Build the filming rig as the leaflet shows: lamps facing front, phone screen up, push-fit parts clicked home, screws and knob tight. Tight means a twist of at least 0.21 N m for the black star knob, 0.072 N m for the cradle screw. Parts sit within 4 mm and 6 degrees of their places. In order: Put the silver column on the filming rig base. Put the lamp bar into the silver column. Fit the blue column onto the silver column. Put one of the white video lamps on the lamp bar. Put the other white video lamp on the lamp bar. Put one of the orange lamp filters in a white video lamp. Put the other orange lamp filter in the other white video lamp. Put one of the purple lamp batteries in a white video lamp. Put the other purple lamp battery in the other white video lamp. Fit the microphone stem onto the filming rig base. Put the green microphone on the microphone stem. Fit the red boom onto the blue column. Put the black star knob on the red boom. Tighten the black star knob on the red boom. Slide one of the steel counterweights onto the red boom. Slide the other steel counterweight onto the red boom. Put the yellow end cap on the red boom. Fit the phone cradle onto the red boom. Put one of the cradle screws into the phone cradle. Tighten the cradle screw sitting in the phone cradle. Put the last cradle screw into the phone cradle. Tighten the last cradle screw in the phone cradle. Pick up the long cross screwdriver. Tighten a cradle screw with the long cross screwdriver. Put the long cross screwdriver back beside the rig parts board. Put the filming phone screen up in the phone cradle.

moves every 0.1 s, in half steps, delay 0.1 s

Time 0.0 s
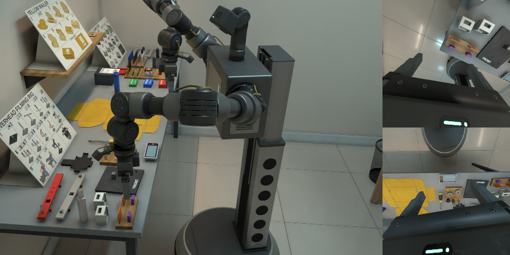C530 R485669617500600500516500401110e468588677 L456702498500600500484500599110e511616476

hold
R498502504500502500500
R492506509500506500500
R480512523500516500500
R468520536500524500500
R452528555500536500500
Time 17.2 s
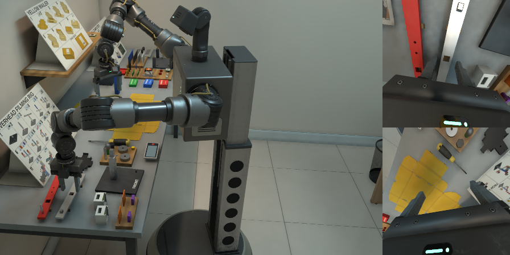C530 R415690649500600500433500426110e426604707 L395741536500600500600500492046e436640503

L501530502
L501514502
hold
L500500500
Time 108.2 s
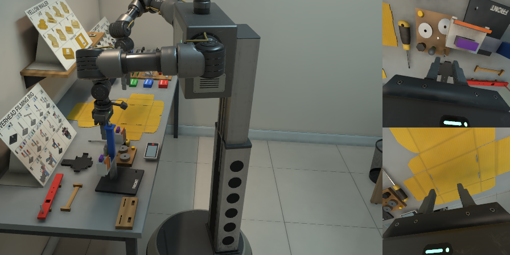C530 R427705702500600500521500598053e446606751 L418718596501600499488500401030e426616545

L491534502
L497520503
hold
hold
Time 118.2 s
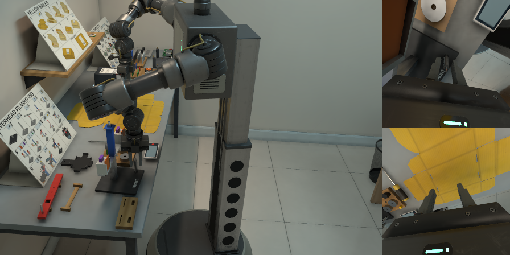C530 R427705701500600500520500598053e447607751 L453735575500600500599500514027e432637525

L503438503500502500511e482448507
L512418516500510500500e477432528
L523406530500518500500e474424549
L527404546500526500500e473408576
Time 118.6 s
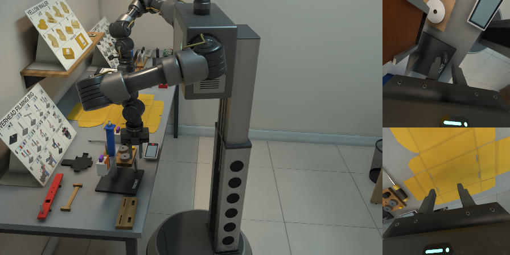C530 R427705701500600500521500598053e446607751 L454722577500600500599500510038e428626529

L522410555499530498500e478398591
L497426566499532498500e487410583
L469446574499532498500e494436563
L435468581500530500500e498462547
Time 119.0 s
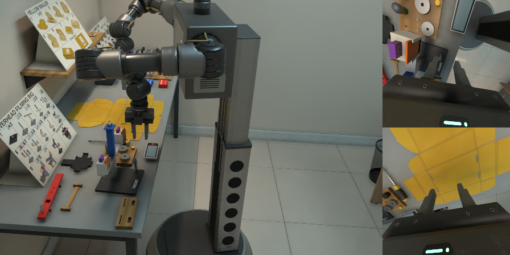C530 R427705702500600500521500598053e446607751 L456706588500600500600500491038e425609544

L412488585500528500500e500478545
Re498500501 L397510579500528500500e503506540
Re498500501 L395530568500532500500e503524537
L399554545501538502500e503538531
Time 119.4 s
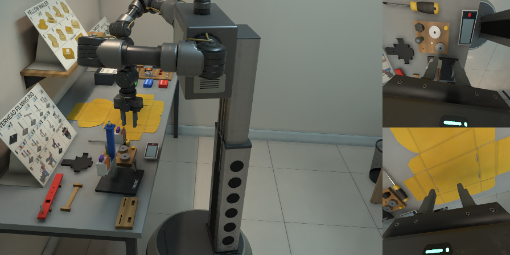C530 R427705701500600500520500598053e446607751 L439705604501600499596499471038e426608553

L406570520501540502500
L419580501501538502500
L435576493501534502500e507554505
L458566491501524502500e507558499
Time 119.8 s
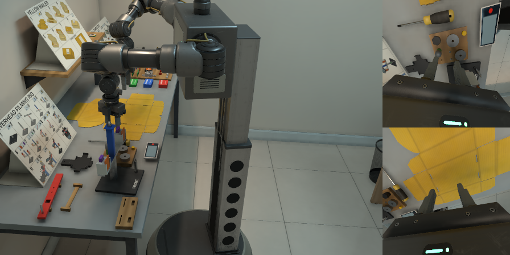C530 R427705702500600500520500598053e446606751 L422718608501600500585499448038e427617557

L478552493500514503500e507556496
L490536495500506503500e506540495
L497518497
hold
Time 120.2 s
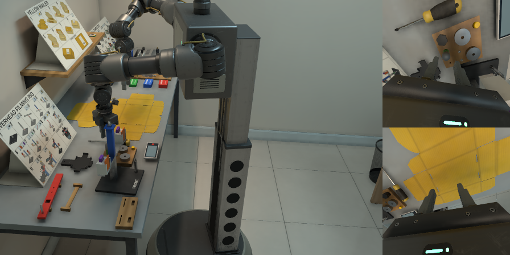C530 R427705701500600500520500598053e446606751 L418726607500600500580500440038e428625557

L502504499
hold
hold
hold
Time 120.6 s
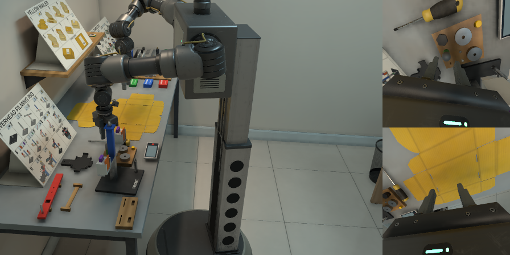C530 R427705701500600500521500598053e446606751 L418727607500600500580500440038e428625557

L502510499
L502522499
L500538500e508538503
L500548500e513552502
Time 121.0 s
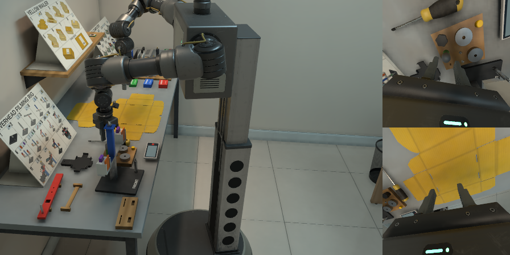C530 R427705701500600500520500598053e446606751 L418731607500600500580500440038e429628557

L500546500
L502534499
L500516500
hold
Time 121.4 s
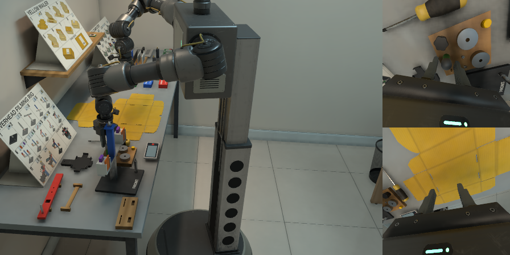C530 R427705701500600500520500598053e446606751 L418738607500600500580500440038e431635558

hold
L500500500500500500462
hold
hold
hold
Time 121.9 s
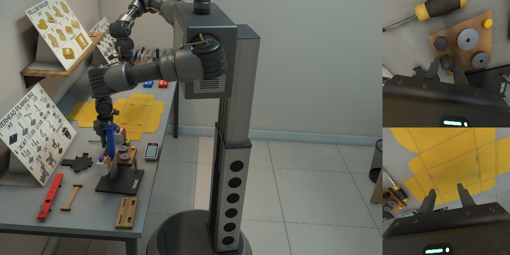C530 R427705701500600500520500598053e446606751 L418738607500600500580500440023e431635558

hold
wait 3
L500490500
L501476502
L505456506
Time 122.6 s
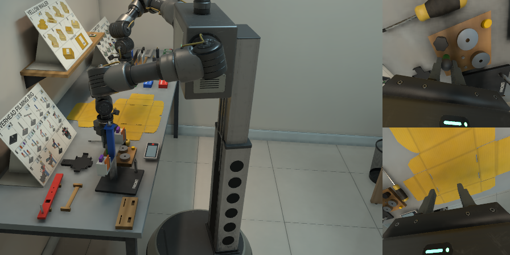C530 R427705701500600500520500598053e446606751 L418736607500600500580500440023e430634558

L513440515
L526434520
L537432518
L561438497
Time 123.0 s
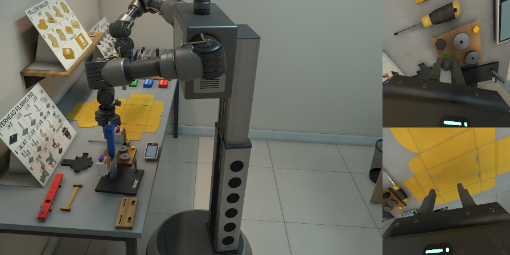C530 R427705702500600500521500598053e446606751 L422724610500600500580500440023e428627557

L583444473
L601454449e489460457
L610462431e489454454
L608472417e493468453
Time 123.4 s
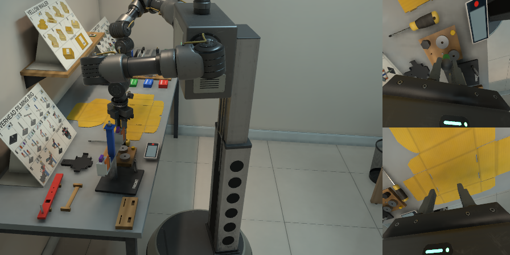C530 R427705701500600500520500598053e446607751 L440715603499600500580501440023e426619550

L595480414e497490444
L567496413e500502439
L537508415
L515522429
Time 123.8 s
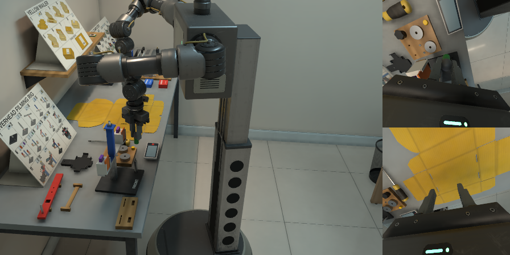C530 R427705702500600500520500598053e446607751 L453713587499600500580501440023e426619538

L505526448
L502524472
L499516490
hold
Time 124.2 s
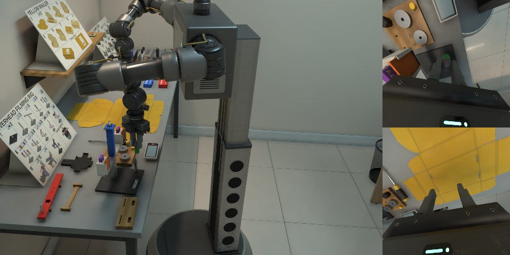C530 R427705701500600500520500598053e446607751 L454717579500600500580500440023e428622531

L501502502
hold
hold
hold
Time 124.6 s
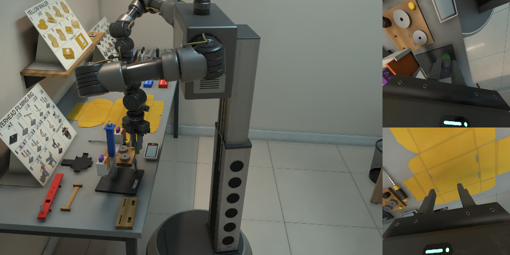C530 R427705701500600500520500598053e446607751 L454717580500600500580500440023e428623531

hold
L500500500
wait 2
L499502493
L497506487
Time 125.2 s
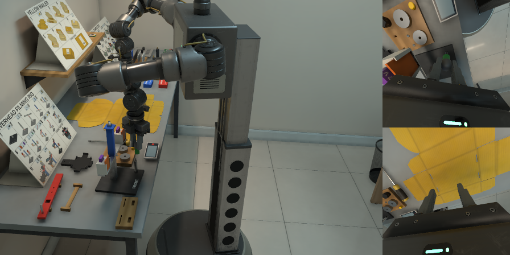C530 R427705701500600500520500598053e446607751 L454717579500600500580500440023e428623531

L494510478
L493512477
L494512481
L498512491
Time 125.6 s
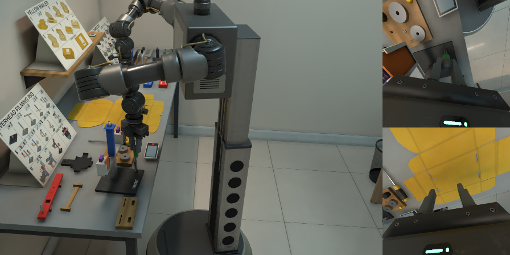C530 R427705701500600500520500598053e446607751 L453720575500600500580500440023e429624526

L499512498
L500510500
L500508500
L500506500
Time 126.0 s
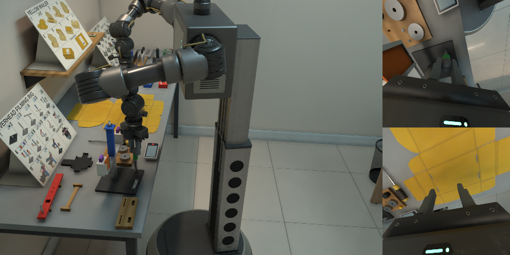C530 R427705702500600500520500598053e446607751 L453722575500600500580500440023e429626526

hold
hold
hold
L500506500
L500510500
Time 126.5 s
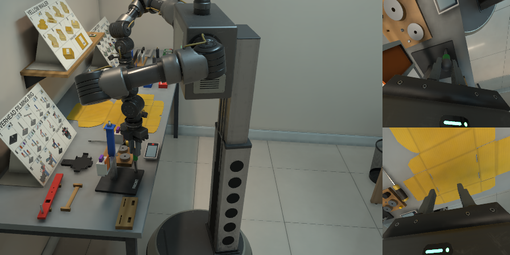C530 R427705701500600500520500598053e446607751 L453722575500600500580500440023e429627526

L500516500
L500516500
L500518500
L500520500
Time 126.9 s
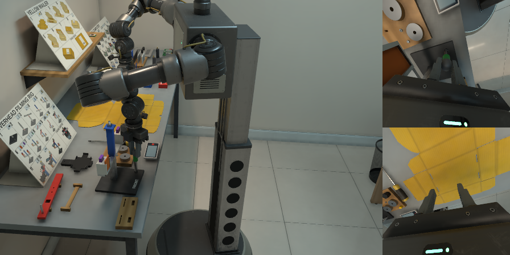C530 R427705701500600500520500598053e446607751 L453724575500600500580500440023e430628526

L500520500502500499500
hold
hold
hold
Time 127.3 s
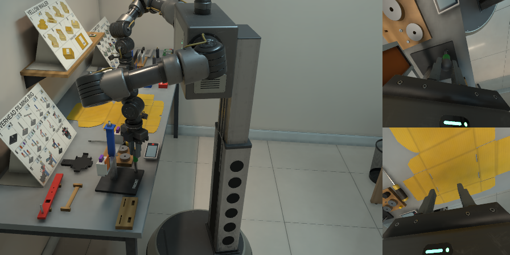C530 R427705701500600500520500598053e446607751 L453724575500600500580500440023e430628525

L500514500
L500508500
L500502500
L500496500
hold
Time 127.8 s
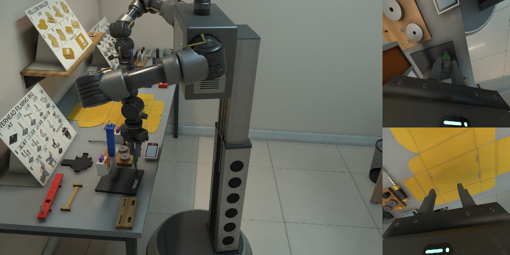C530 R427705701500600500520500598053e446607751 L453724575500600500580500440023e430628525

L500494500
hold
hold
L500498500
L500500500500500500512
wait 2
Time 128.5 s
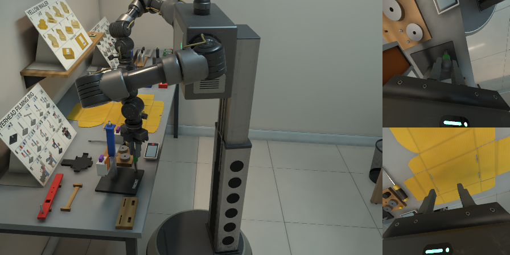C530 R427705701500600500521500598053e446607751 L453724575500600500580500440024e430628525

hold
hold
hold
L502492499
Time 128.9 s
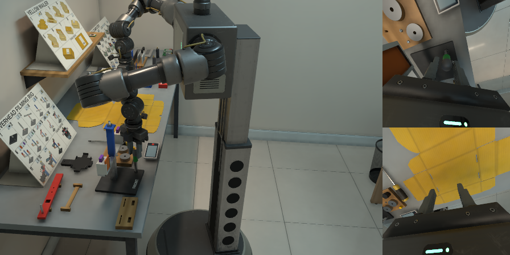C530 R427705701500600500520500598053e446607751 L452724575500600500580500440035e430628525

L502480499
L500460500
L497442503500498500500e489442512
L485420513500490500500
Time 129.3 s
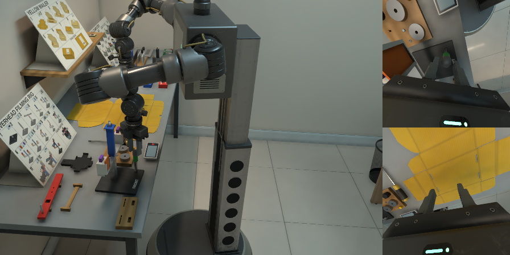C530 R427705701500600500520500598053e446607751 L452717575500600501580500440035e429622525

L472408522500480500500
L458404528499474498500
L446410526499472498500e498402513
L425426515500472500500e504402502
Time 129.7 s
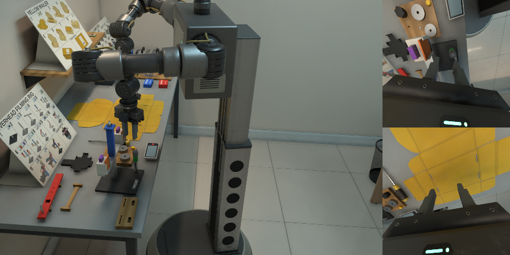C530 R427705702500600500520500598053e446607751 L445700580500600500588500453035e427605528

L405444498500474500500e510422484
L388468478500480500500
L381486463500484500500
L377502453500488500500
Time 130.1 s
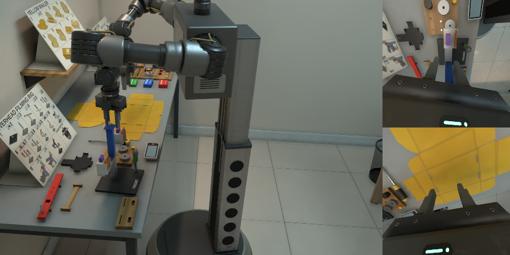C530 R427705702500600500520500598053e446607751 L425692577500600500594500467035e429595523

L381510445500490500500
L388520436501488502500
L400528425500486503500
L417538413500484503500
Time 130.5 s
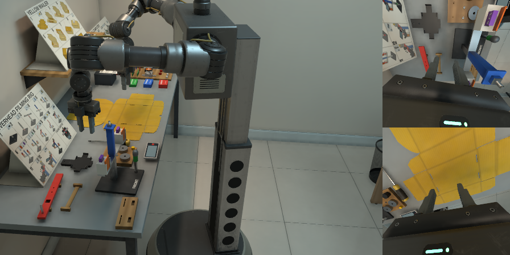C530 R427705702500600500520500598053e446607751 L403695566501600501597499475035e430598518

L433542407498484501500
L454542413500486500500
L468536427498488501500
L484528445498490501500
